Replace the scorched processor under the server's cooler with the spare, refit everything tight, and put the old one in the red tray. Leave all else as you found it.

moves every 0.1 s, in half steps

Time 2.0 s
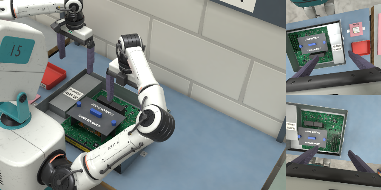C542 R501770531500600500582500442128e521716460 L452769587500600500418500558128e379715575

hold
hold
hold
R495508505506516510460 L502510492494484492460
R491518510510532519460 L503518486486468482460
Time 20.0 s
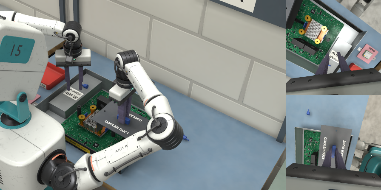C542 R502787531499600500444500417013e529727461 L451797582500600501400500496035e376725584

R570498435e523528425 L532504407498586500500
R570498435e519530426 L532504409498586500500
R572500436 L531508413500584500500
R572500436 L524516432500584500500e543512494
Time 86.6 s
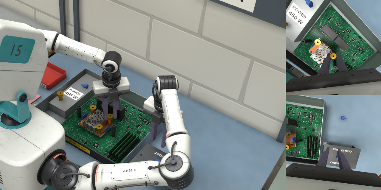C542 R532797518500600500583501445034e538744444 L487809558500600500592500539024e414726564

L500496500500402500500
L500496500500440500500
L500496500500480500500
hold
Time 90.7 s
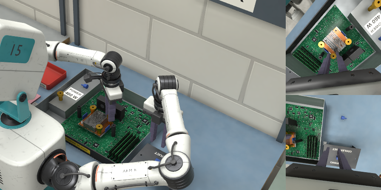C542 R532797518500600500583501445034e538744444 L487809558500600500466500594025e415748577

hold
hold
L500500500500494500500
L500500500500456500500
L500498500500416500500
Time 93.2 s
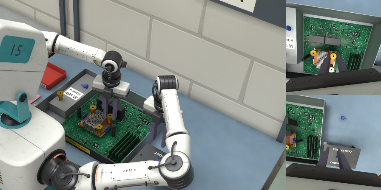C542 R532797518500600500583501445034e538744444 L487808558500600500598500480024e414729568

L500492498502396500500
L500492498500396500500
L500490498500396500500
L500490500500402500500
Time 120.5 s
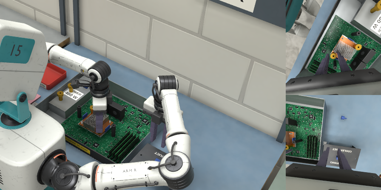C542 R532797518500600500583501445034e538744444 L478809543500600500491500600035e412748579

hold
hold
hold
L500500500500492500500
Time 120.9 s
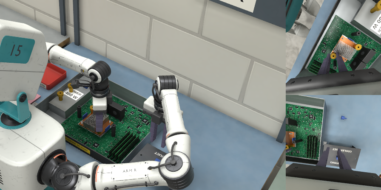C542 R532797518500600500583501445034e538744444 L478809544500600500490500600024e412748579

L500500500500454500500
L500498500500416500500e497482497
L500498500500400500500
L500496500500396500500
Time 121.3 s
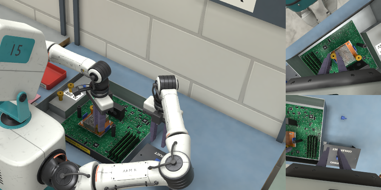C542 R532797518500600500583501445034e538744444 L478809543500600500441500581023e411746579

L500496500500394500500
L500496500500394500500
L500496500500396500500e496476493
L500496500500396500500
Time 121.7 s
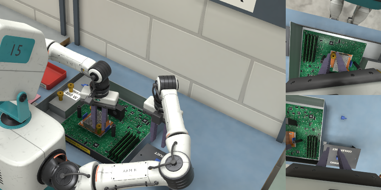C542 R532798518500600500583501444034e538744444 L478809543499600500401500513023e411742577

L500496500500396500500
L500496500500396500500
L500496500500394500500
L500496500500394500500e495472488
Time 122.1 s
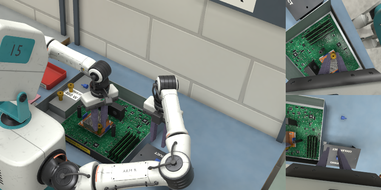C542 R532797518500600500583501445034e538744444 L478809543500600500422499437023e410738576

L500496500500396500500
L500496500502396500500
L500496500502396500500
L500496500500396500500
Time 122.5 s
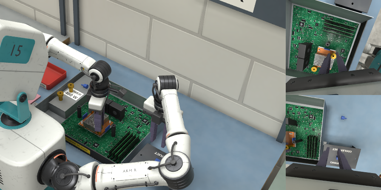C542 R532797518500600500583501445034e538744444 L478809544500600500491500400023e409732573

L500496500500396500500
L500496500502396500500e497466479
L500496500502394500500
L500496500500394500500
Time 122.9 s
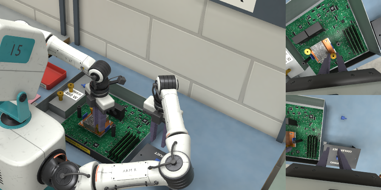C542 R532797518500600500583501445034e538744444 L478809544500600500566500425023e409726569

L500496500500396500500
L500496500502396500500
L500496500502396500500
L500496500500396500500e499468465
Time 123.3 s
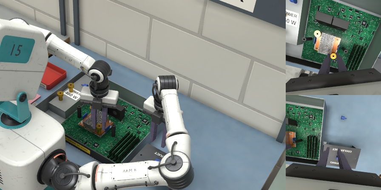C542 R532797518500600500583501445034e538744444 L478809544500600500600500495023e408720564

L500496500500396500500
L500496500502402500500
L500496500502440500500
L500496500500480500500
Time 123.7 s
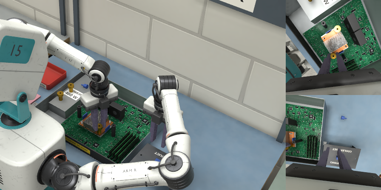C542 R532797518500600500583501445034e538744444 L478809544500600500582500558023e408715557

hold
hold
L500498500500500500511
L500500500500508500500
L500500500500546500500
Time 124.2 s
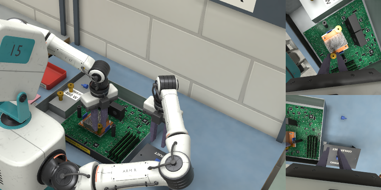C542 R532797518500600500583501445034e538744444 L478808544500600500582500557034e408715558

L498502500500586500500
L500502500500602500500
L500502500502604500500
L500500500500604500500
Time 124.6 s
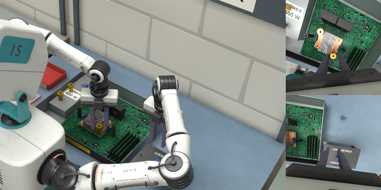C542 R532797518500600500583501445034e538744444 L478809544500600500599500488034e408720564

L500500500500604500500
L500500500500604500500
L500502500500604500500
L500502500500604500500e502522517
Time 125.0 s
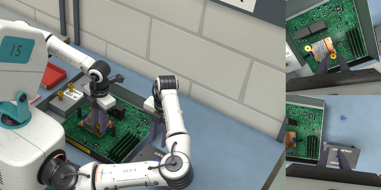C542 R532797518500600500583501445034e538744444 L478809544500600500560500420034e409727570

L500500500500604500500
L500500500500604500500
L500500500500604500500
L500500500500604500500
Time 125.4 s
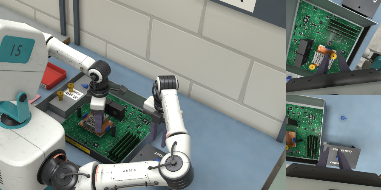C542 R532797518500600500583501445034e538744444 L478809544500600500485500401034e409733574

L500500500500604500500
L500500500500604500500
L500500500500604500500e505516505
L500500500500604500500
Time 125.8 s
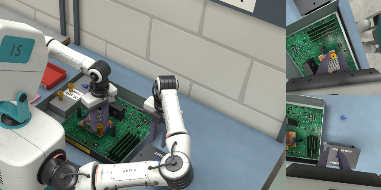C542 R532797518500600500583501445034e538744444 L478809544500600500418500443034e410738576

L500500500500606500500
L498502500502606500500
L500500500502604500500
L500500500500604500500
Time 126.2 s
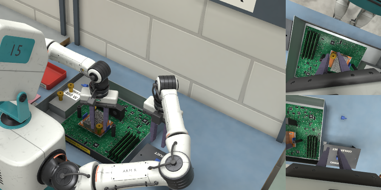C542 R532797518500600500583501445034e538744444 L478809544500600500402500520034e411743578

L500500500500604502500
L500500500500604500500
L500500498500604500500e501510502
L500500500500604500500
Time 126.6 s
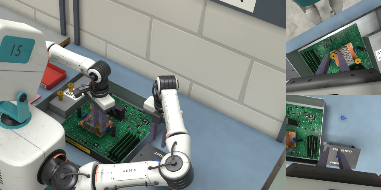C542 R532797518500600500583501445034e538744444 L478809544500600500446500584034e411746579

L500500500500598500500
L500500500500560500500
L500500500502520500500
L500500500
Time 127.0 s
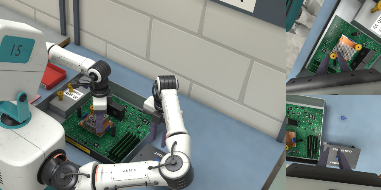C542 R532797518500600500583501445034e538744444 L478809543500600500490500600034e412748579

hold
L500500502500498500466
L500500500
hold
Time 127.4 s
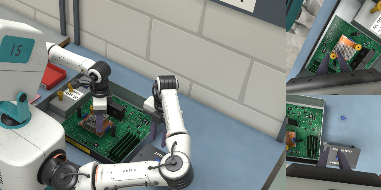C542 R532797518500600500583501445034e538744444 L478809544500600500490500599034e412748579

hold
hold
hold
L500500500500494500500
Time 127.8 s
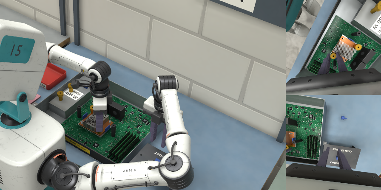C542 R532797518500600500583501445034e538744444 L478809544500600500490500599025e412748579

L500498500500456500500
L500498500500416500500
L500496500500398500500
L500496500500396500500e495476495
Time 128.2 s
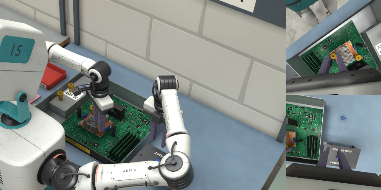C542 R532797518500600500583501445034e538744444 L478809544500600500440500580025e412746579

L500496500500396500500
L500496500500396500500
L500496500500396500500
L500496500500394498500
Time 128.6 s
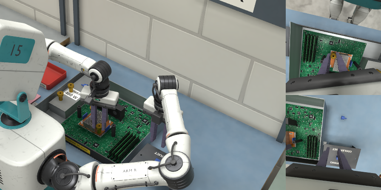C542 R532797518500600500583501445034e538744444 L478809544499600500401499513025e411742577

L500496500500394498500
L500496500500396500500
L500496500500396500500e497472489
L500496500500396500500
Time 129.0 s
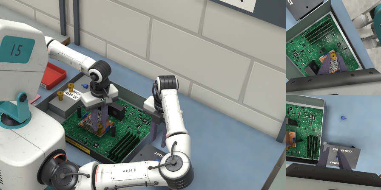C542 R532797518500600500583501445034e538744444 L478809544500600500422500437025e410737576

L500496500500396500500
L500496500500394500500
L500496500500394500500
L500496500500396500500
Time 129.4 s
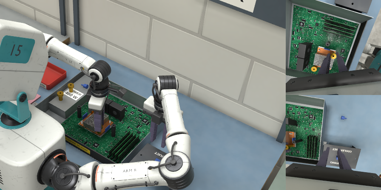C542 R532797518500600500583501445034e538744444 L478809544500600500492500400025e409732574

L500496500500396500500e497468481
L500496500500396500500
L500496500500396500500
L500494500500396500500
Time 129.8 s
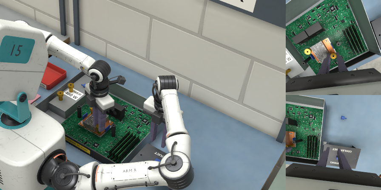C542 R532797518500600500583501445034e538744444 L478809544500600500566500425025e408726570

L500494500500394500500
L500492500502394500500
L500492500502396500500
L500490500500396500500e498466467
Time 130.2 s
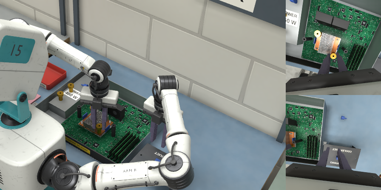C542 R532798518499600500583501445034e538744444 L478809544500600500600500495025e408720565

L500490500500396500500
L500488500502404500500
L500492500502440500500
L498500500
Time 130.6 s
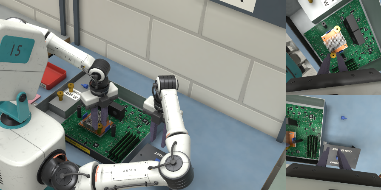C542 R532797518500600500583501445034e538744444 L478807543500600501582499558026e408714558

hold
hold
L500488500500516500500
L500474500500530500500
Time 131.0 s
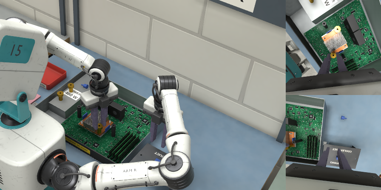C542 R532798518499600500583501445034e538744444 L478806543500600501584500554014e408715558

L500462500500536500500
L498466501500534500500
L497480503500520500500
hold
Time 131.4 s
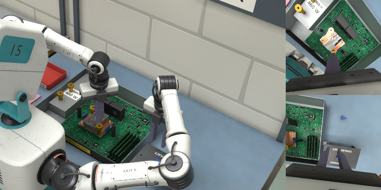C542 R532797518500600500583501445034e538744444 L477799544500600500594499534000e406714560

L500500500
L500500500500500500534
L500506498
L503516497
L502520499
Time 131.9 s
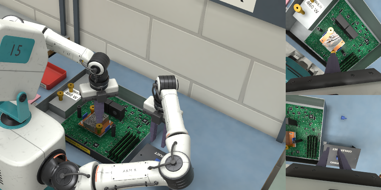C542 R532797518500600500583501445034e538744444 L478801544501600500594499533004e406715560

L500520500
L500512500
L500504500
hold
L500500500
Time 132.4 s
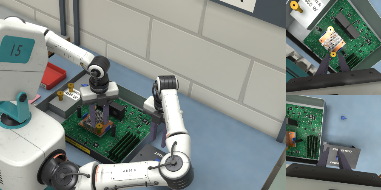C542 R532797518500600500583501445034e538744444 L478804544500600500594499533034e407715560

hold
L500508500
L500520500
L500524500
L500520500
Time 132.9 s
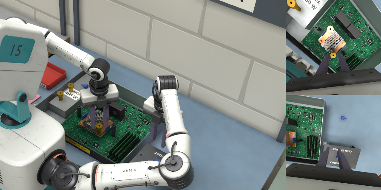C542 R532797518500600500583501445034e538744444 L478807544500600500594499533034e408717561

L500512500
hold
hold
L500500500500500500466
hold
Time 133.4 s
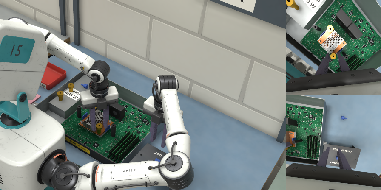C542 R532797518500600500583501445034e538744444 L478809544501600500594499533034e408717561

hold
hold
hold
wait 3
L500486500500516500500
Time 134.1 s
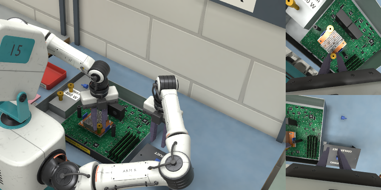C542 R532797518500600500583501445034e538744444 L478809544501600500594499533023e408717561

L500470500500532500500
L500450500500536500500
L497432503500536498500
L475442518500538498500
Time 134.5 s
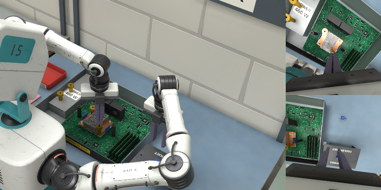C542 R532797518500600500583501445034e538744444 L477800544501600500600499508000e406716563

L455480532500536502500
L467494525500520502500
hold
hold
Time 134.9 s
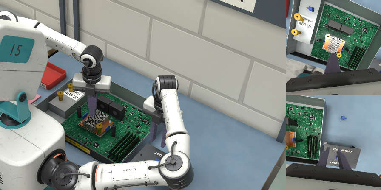C542 R532797518500600500583501445034e538744444 L471797548501600500600499491000e399716567

hold
hold
L505502497500544500534
L510506492500588500500
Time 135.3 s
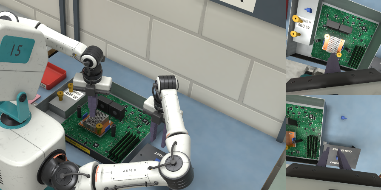C542 R532797518500600500583501445034e538744444 L472797548500600500597500478000e400717568

L510508492500602500500
L510506492500604500500
L510506492500604500500
L510508492500602500500
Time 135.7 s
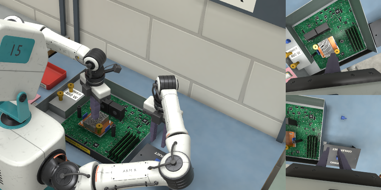C542 R532797518500600500583501445034e538744444 L474799546500600500552500415000e404725573

L510508492500602500500e515524508
L510508492500604500500
L508510494500604500500
L508510494500602500500
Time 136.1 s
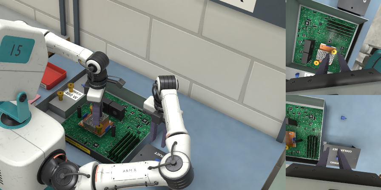C542 R532797518500600500583501445034e538744444 L476801545500600500476500403034e407731575

L508510494500602500500
L507512496500604500500
L505514497500604500500
L502514499500602500500e504522507
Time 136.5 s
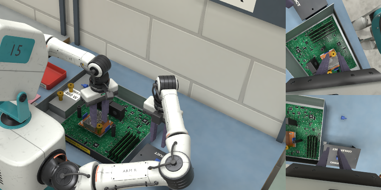C542 R532797518500600500583501445034e538744444 L478803544500600500414500449034e410738576

L500514498500602500500e502518507
L500516500500604500500
L500518500500604500500
L500520500500596500500
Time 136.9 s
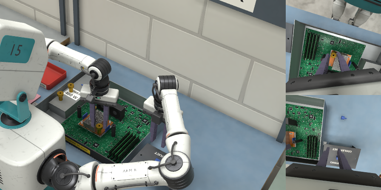C542 R532797518500600500583501445034e538744444 L478807543500600500403500526034e411743578

L500514500500558500500
L500504500500520500500
hold
hold
L500500500500498500466
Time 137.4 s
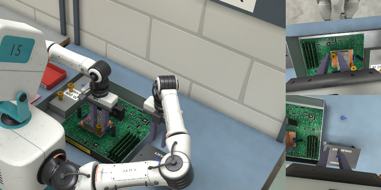C542 R532797518500600500583501445034e538744444 L478809544500600500414500551034e411746579

hold
hold
hold
hold
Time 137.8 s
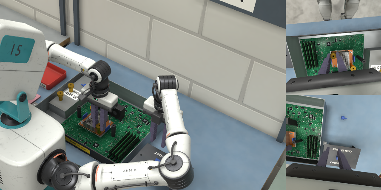C542 R532797518500600500583501445034e538744444 L478809543500600500413500550023e411746579

hold
L500500500500494500500
L500498500500458500500
L500498500500420500500
